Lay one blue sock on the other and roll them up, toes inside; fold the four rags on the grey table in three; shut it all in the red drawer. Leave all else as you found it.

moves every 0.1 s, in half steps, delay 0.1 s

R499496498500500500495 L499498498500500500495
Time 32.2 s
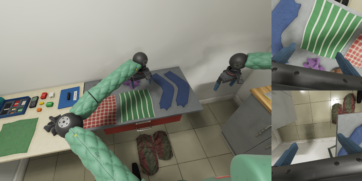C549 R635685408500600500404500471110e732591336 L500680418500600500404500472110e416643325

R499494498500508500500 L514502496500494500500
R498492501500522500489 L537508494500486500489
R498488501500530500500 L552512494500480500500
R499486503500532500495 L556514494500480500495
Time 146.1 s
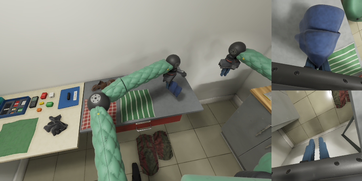C549 R650688441500600500400500506013e716655335 L547693422495600495439492421010e444645356

L519524499495528503500
L520524501495528503500
L517524501494524506500
L516524502496518508500
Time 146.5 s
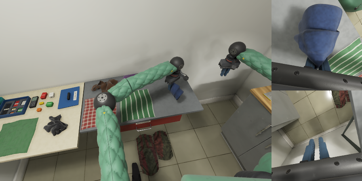C549 R650688441500600500400500506013e716655335 L552699422490599491424487437010e451648358

L517524501496516508500
L516526499496516508500
L514526500496516508500
L516526502496516508500
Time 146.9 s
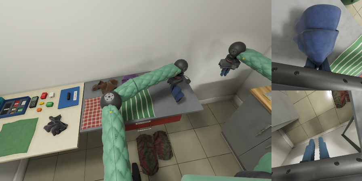C549 R650688441500600500400500506013e716655335 L556705423483598489417480448010e459650360

L517526501496518508500e553494508
L517524501496516508500e554480505
L516514502497508509500e554492505
L516508502497504509500e559508509
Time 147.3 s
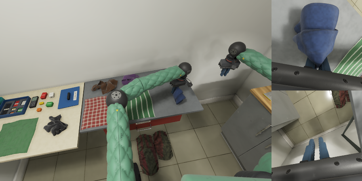C549 R650688441500600500400500506013e716655335 L560712424476596488413473459010e467648361

R498496497 L520506501497502509500e560514508
L518506502497500509500e559514506
L520506501495500511500e563514504
L518506502495500511500e562514502
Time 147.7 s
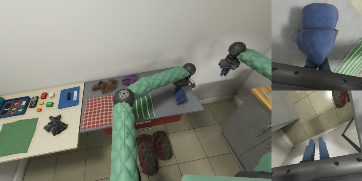C549 R650688441500600500400500506013e716655335 L564714425468594486415465461010e476647362

L517506501495500511500e566506502
L517506501495500511500e569500499
L518506502497500509500e569506499
L520504501497502509500e568510498
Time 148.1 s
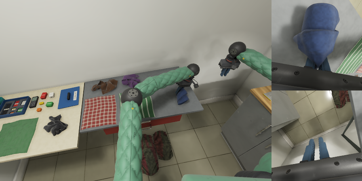C549 R650688441500600500400500506013e716655335 L568716426461590482418457462010e487646362

L516504502497502509500e565512497
L514502500497500509500
L514504500495500511500
L513504501495500511500
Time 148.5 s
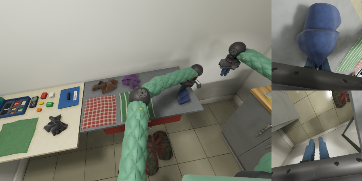C549 R650688441500600500400500506013e716655335 L572718427455587480421451464010e497646362

L513504501497500509500
L512502499497500509500
hold
L501498497
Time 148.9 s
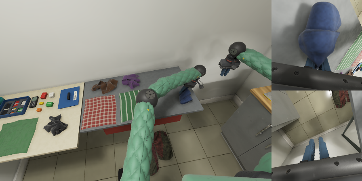C549 R650688441500600500400500506013e716655335 L576720427449583476425444466010e506649361

hold
hold
hold
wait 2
L498496497501500497510
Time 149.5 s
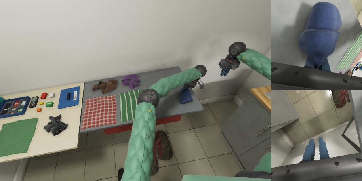C549 R650688441500600500400500506013e716655335 L576720427448582476425443466010e507649361

L498494497503500493522
L496492498505500489500
L498492497505500489515
L497492499505500489500
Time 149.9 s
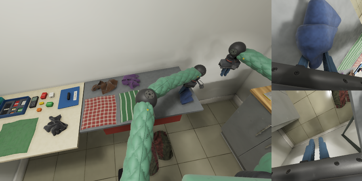C549 R650688441500600500400500506013e716655335 L576719427452585478423447465032e504648361

L501494502506500487511
L499494503506500487500
L497492502506500487500
L496482508505500489500
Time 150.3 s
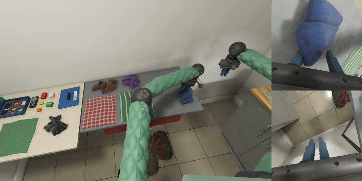C549 R650688441500600500400500506013e716655335 L576718428460590482418456463054e498647362

L493474514504500492504
L493472514504500492500
L493472514503500491500
L493472514503500491500
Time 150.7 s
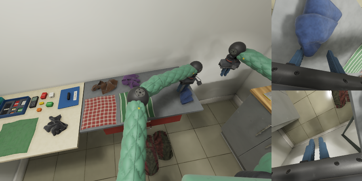C549 R650688441500600500400500506013e716655335 L575714431466593485415463461058e493645362

L490470514504500492500
L483464504505496489500
L475458495506492487496
L471456493507490486500
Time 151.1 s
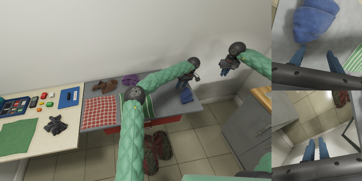C549 R650688441500600500400500506013e716655335 L573708434473596487413470460058e488642362

L473454492508488487492
L474454491508488487500
L476458492506490487500
L485474496502494492500
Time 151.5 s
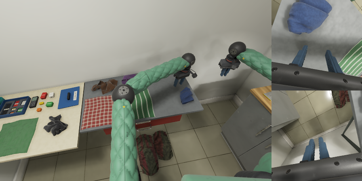C549 R650688441500600500400500506013e716655335 L567699433484598492415482451050e474637360

L495490496501498497500
hold
hold
L467490483502490499500
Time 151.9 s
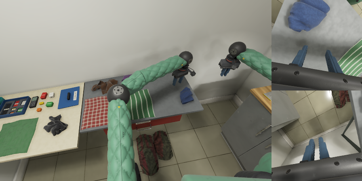C549 R650688441500600500400500506013e716655335 L565696432488599492415486449050e470636360

L437484470503480498497e437492489
L423482465505478497500e424488483
L427482462503478498500
L430484463502478496500
